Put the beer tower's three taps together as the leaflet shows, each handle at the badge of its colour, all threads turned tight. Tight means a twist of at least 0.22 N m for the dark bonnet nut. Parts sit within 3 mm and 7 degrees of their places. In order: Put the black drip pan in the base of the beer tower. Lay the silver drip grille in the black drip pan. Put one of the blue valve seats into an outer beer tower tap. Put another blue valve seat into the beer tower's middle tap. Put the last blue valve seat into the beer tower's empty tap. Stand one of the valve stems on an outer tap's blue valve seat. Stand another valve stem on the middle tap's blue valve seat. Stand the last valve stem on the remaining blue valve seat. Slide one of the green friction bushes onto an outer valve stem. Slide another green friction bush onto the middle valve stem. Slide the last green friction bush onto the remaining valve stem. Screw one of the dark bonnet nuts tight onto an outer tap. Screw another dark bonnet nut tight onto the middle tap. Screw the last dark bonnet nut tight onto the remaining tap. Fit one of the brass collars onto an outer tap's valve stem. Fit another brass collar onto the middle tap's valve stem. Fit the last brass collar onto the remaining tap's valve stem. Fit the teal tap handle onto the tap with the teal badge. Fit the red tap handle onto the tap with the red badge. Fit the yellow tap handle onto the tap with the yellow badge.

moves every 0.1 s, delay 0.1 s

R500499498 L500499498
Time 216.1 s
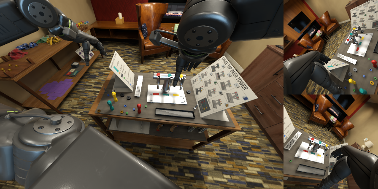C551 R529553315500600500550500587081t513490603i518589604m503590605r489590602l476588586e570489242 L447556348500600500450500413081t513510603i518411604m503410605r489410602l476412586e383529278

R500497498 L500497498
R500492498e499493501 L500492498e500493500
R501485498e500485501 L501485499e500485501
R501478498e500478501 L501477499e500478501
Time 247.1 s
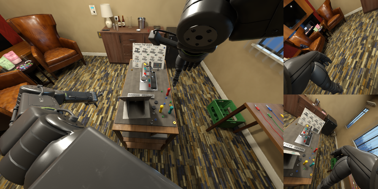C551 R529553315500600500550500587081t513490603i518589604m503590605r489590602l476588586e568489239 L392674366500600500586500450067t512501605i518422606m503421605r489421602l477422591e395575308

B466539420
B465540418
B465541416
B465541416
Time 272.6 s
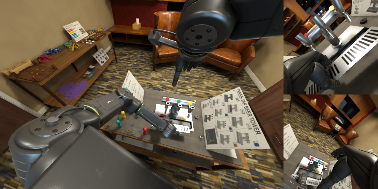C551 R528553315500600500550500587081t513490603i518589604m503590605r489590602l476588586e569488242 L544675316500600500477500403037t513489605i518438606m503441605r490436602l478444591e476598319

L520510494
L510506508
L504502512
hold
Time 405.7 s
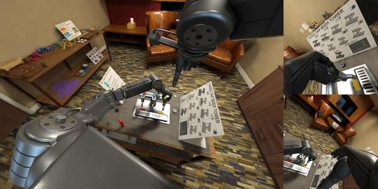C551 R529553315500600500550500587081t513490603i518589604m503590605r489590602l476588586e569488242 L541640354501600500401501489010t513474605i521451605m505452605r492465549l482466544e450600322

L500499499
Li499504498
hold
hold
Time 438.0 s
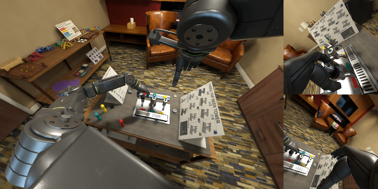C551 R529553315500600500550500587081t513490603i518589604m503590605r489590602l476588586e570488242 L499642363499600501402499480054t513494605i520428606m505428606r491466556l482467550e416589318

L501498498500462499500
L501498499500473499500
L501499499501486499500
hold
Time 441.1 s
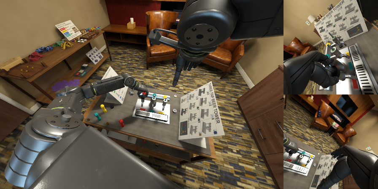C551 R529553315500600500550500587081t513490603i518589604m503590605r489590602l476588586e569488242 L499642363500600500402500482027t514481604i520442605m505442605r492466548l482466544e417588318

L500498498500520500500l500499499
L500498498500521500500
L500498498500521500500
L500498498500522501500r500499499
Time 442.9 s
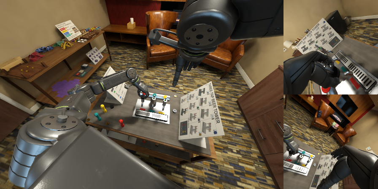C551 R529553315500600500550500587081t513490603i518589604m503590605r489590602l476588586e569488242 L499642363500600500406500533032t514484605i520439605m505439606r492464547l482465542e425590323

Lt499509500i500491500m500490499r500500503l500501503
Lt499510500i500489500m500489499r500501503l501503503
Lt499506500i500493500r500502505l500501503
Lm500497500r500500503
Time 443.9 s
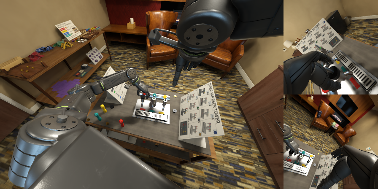C551 R529553315500600500550500587081t513490603i518589604m503590605r489590602l476588586e569488242 L499642363500600500406500533054t513494605i520428606m505427605r492465554l482467548e425590323

L500499499501484500500l501500502
L500499499501468500500
L500499498501457500500
L500499498501453499500
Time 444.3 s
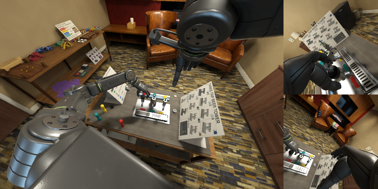C551 R529553315500600500550500587081t513490603i518589604m503590605r489590602l476588586e569488242 L499642363499600500400499501054t513494605i520428606m505427605r492466555l483467550e419589320

L501499498501452499500
L502499498501454499500
L502498499501467499500
hold
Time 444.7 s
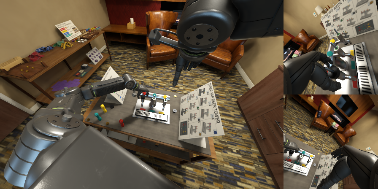C551 R529553315500600500550500587081t513490603i518589604m503590605r489590602l476588586e570488242 L499642363499600500414500449054t513494605i520428606m505427605r492466555l483467550e414589316

hold
hold
L500499498500500500500
hold
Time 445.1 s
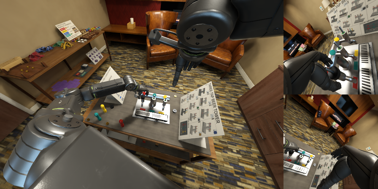C551 R529553315500600500550500587081t513490603i518589604m503590605r489590602l476588586e570488242 L499642363500600500416500445054t513494605i520428606m505427605r492466555l483467550e414590316

Lt500498500i500502500m500502500
Lt500495500i500504500m500505500
Li500504500
Lt500496500i500505500m500505500
Lt500496500i500505500m500505500
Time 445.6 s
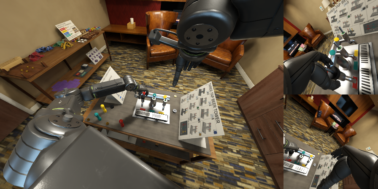C551 R529553315500600500550500587081t513490603i518589604m503590605r489590602l476588586e569488242 L499642363500600500416500445044t513489605i520433606m505432605r492466555l483467550e414590316

Lt500496500i500505500m500505500
Lt500496500i500506500m500505500
Lt500496500i500506500m500505500
Lt500496500i500506500m500505500
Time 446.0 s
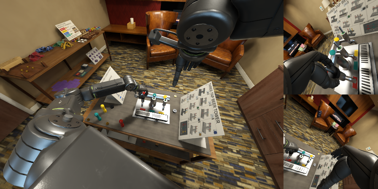C551 R529553315500600500550500587081t513490603i518589604m503590605r489590602l476588586e570488242 L499642363500600500416500445033t513485605i520440606m505439605r492466555l483467550e414590316

Lt500496500i500506500m500505500
Lt500499500i500502500m500501500
Lt501488497i499507498m500505498r500500499l500500499
Lt502475493i498513496m500511496r500500498l500500498
Lt503466487i498518494m500516493r500500497
Ll500500498
L500499498500506500500t502467487i497519493m499517493r500500498l501500498
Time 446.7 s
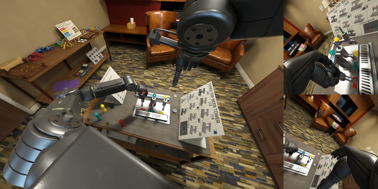C551 R529553315500600500550500587081t513490603i518589604m503590605r489590602l476588586e569488242 L499642363500600500416500445027t514482604i521442606m505442605r492466553l482467548e414590316

L500499498499513499500r500500498
L500499498499517499500r500500498l500500498
L500499498500518500500
L500499498500515500500t500467487r500500498l500500498
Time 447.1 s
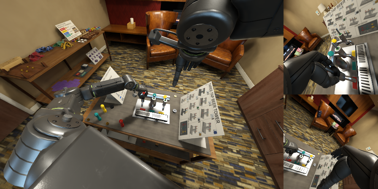C551 R529553315500600500550500587081t513490603i518589604m503590605r489590602l476588586e569488242 L499642363500600500409500458026t516481604i519442605m504443605r492467551l483467546e414588317

L500499498500511500500
L500499498500508500500
L500499498500506500500t498467487m501515494r499499498l500499499
L500499498500506500500
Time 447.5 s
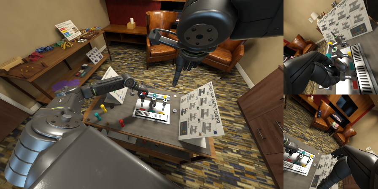C551 R529553315500600500550500587081t513490603i518589604m503590605r489590602l476588586e569488242 L499642363500600500404500471026t516481604i519442605m503443605r492467549l482467544e415588318

L500499498500506500500
L500499498500507500500t497467487r500499499l500499499
L500499498500499500500
hold
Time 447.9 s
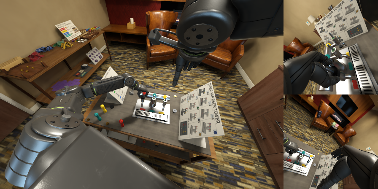C551 R529553315500600500550500587081t513490603i518589604m503590605r489590602l476588586e569488242 L499642363500600499402500478026t516481604i519442605m504443605r492465547l482466543e415588318

Lt496467487r500499500
hold
hold
L500499499500505500500
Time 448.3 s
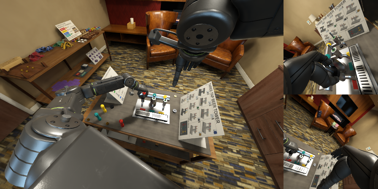C551 R529553315500600500550500587081t513490603i518589604m503590605r489590602l476588586e569488242 L499642363500600499403500474027t515481604i519442605m504443605r492464547l482465543e415588318

L500499499500510500500
L500499499501514500500t496467487i499519494
L500499498501515500500
L501499497500515500500
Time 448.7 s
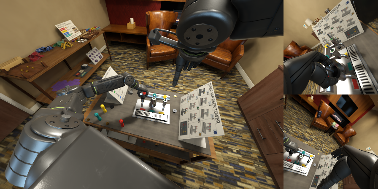C551 R529553315500600500550500587081t513490603i518589604m503590605r489590602l476588586e569488242 L499642363500600500401500488026t510481604i520441606m504443605r492464547l482465543e417588319

L501499497500514500500
L501499497500510500500t503469488i497520493
L500499497500506500500
hold
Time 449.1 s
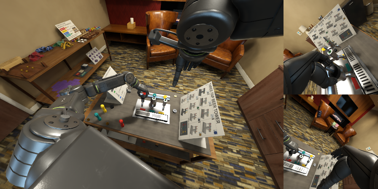C551 R529553315500600500550500587081t513490603i518589604m503590605r489590602l476588586e570488241 L499642363501600500400501500026t509481604i520441606m504443605r492464547l482465543e419588319

hold
hold
L500499497500506500500
L500499497500511500500t504468487
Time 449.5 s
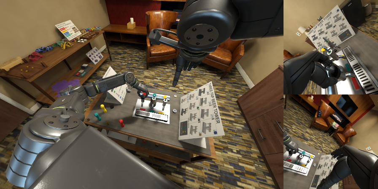C551 R529553315500600500550500587081t513490603i518589604m503590605r489590602l476588586e569488241 L499642363501600500400501503026t510481604i519441606m504443605r492464547l482465543e419589319

L500499497500510500500
L501499496500506500500
L500499496
hold
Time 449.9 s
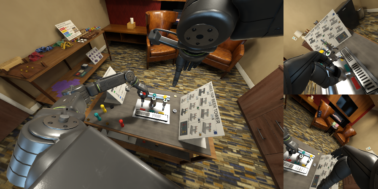C551 R529553314500600499550500587081t513490603i518589604m503590605r489590602l476588586e569488241 L499642363501600500401501511026t512481604i519441606m504444605r492464547l482465543e420589320

hold
L500498497500500500500
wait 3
Lt500472491i499518495m500512495
Lt500488497i500508498m500505498
L500499496500501501500t500501500i499500500m500499500
Li499499500
Lt500501500i500499500m500498500
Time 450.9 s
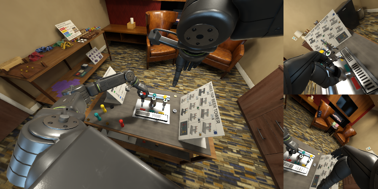C551 R529553315500600500550500587081t513490603i518589604m503590605r489590602l476588586e569488241 L499642363501600500401501511029t513483604i519440606m504442605r492464547l482465543e420589320

Lt500501500i500498500m500498500
Lt500504500i500496500m500496500
Lt500509500i500491500m501490500r500501504l500502502
Lt500510500i501489500m501487500r500501503l500502504
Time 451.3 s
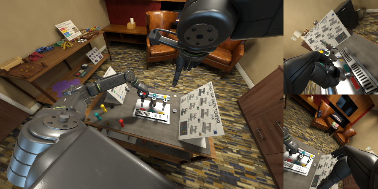C551 R529553315500600500550500587081t513490603i518589604m503590605r489590602l476588586e569488242 L499642363500600500401500512036t512486604i519436606m504438605r492464547l482465543e421589321

Li501493499m501491500r500502504
Lt500503500r500501504
Ll501500501
Lr500499503l501500501
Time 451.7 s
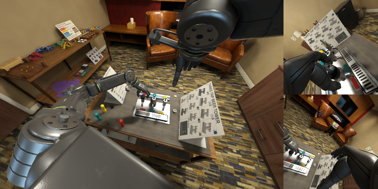C551 R529553315500600500550500587081t513490603i518589604m503590605r489590602l476588586e569488242 L499642363500600500401500512054t512494604i520428605m505428605r492466553l482467547e421589321

Lr500500502l500500501
L500498498l500500501
L501491499l500500501
L501481500l500500501
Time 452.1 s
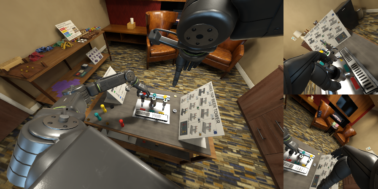C551 R529553315500600500550500587081t513490603i518589604m503590605r489590602l476588586e569488242 L499641363500600500401500512054t512494604i520427605m505428605r492466555l482467548e421589321

L501469501500499500500l500500502
L501460500
L501459499
L501466498500500501500
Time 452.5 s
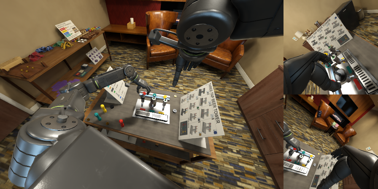C551 R529553315500600500550500587081t513490603i518589604m503590605r489590602l476588586e569488242 L500628363500600500401500511054t512494604i520427605m505428605r492466555l482467550e419584322

L501479498
L501490498
hold
hold
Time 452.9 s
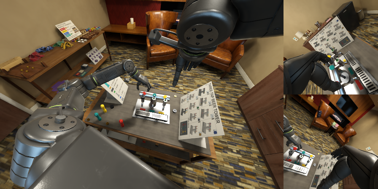C551 R529553315500600500550500587081t513490603i518589604m503590605r489590602l476588586e569488242 L500623363499600500401499511054t512494604i520427605m505428605r492466555l482467550e419583323

hold
B502494500
B505481500
B509466500
B512455500
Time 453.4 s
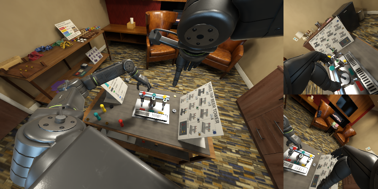C551 R530553314501600499550500587081t513490603i518589604m503590605r489590602l476588586e576488240 L501623363500600499401500511054t512494604i520427605m505428605r492466555l482467550e425583322

L508498496501500501500 B514449500
B514448499
B513453499
B510463500
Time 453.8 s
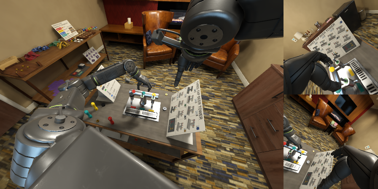C551 R529553315499600500550501587081t513490603i518589604m503590605r489590602l476588586e570488242 L499623363499600500401499511054t512494604i520427605m505428605r492466555l482467550e419583323

B506477501
B503491500
hold
hold
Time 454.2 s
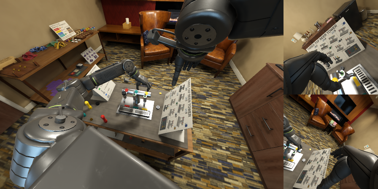C550 R528553315500600500550500587081t513490603i518589604m503590605r489590602l476588586e567488243 L499623363499600500401499511054t512494604i520427605m505428605r492466555l482467550e417582323

hold
hold
hold
hold
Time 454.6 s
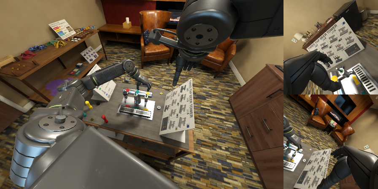C551 R529553315500600500550500587081t513490603i518589604m503590605r489590602l476588586e570488241 L500623363499600500401499511054t512494604i520427605m505428605r492466555l482467550e419583323

hold
hold
L507491500500496500500
L519484501500492500500
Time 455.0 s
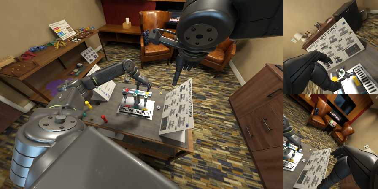C551 R529553315500600500550500587081t513490603i518589604m503590605r489590602l476588586e569488242 L500623363499600500401499510054t512494604i520427605m505428605r492466555l482467550e419582323

L536485502500485500500
L549494504500479500500
L555512505501473500500
L555528506501468499500
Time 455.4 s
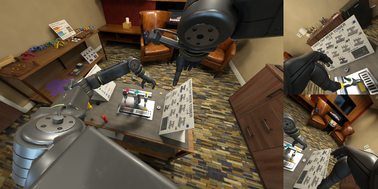C551 R529553315500600500550500587081t513490603i518589604m503590605r489590602l476588586e570488242 L513620365499600499400499490054t512494604i520427605m505428605r492466555l482467550e429585327

L547542505501465499500
L539551503501464499500
L530558501502464499500
L523562500502464500500
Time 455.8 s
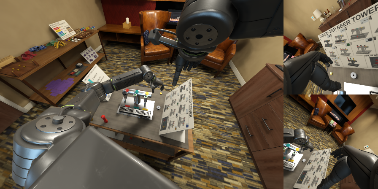C551 R528553315500600500550500587081t513490603i518589604m503590605r489590602l476588586e569488242 L529635367499600498413498450054t512494605i520427605m505428605r492466555l482467550e442595325

L517566499502464500500
L512568499502465500500
L508569499502469500500
L505566498502474500500
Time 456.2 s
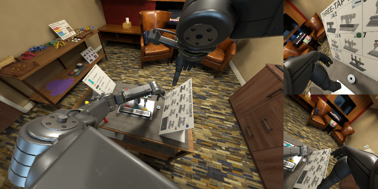C551 R528553315500600500550500587081t513490603i518589604m503590605r489590602l476588586e569488242 L535659368500600499443499418054t512494605i520427605m505427605r492466555l482467550e455607316

L502555497501483500500
L500541497501491500500
L498523498
hold
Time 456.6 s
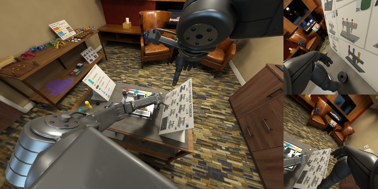C551 R528553315500600500550500587081t513490603i518589604m503590605r489590602l476588586e569488242 L536677368500600499460499408054t512494605i520427605m505428605r492466555l482467550e464611310

hold
hold
hold
hold
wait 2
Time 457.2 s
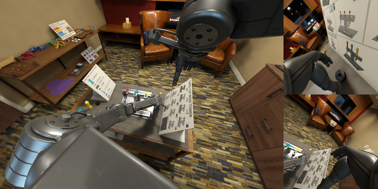C551 R528553315500600500550500587081t513490603i518589604m503590605r489590602l476588586e569488242 L536679368500600500461500408054t512494605i520427605m505427605r492466555l482467550e464611310

L499499500
hold
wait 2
L501508498
L501516498
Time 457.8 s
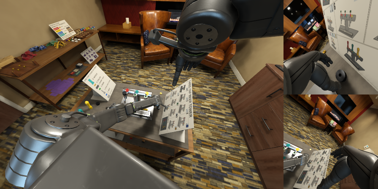C551 R528553315500600500550500587081t513490603i518589604m503590605r489590602l476588586e569488242 L536680368500600500461500408054t512494605i520427605m505427605r492466555l482467550e464611310

L501520497
L501519498
L500516498
L500512498
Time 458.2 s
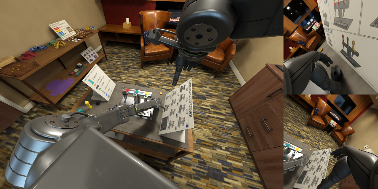C551 R528553315500600500550500587081t513490603i518589604m503590605r489590602l476588586e569488242 L536687368500600500461500408054t512494605i520427605m505428605r492466555l482467550e469612308

L499507498
hold
L500500499
hold
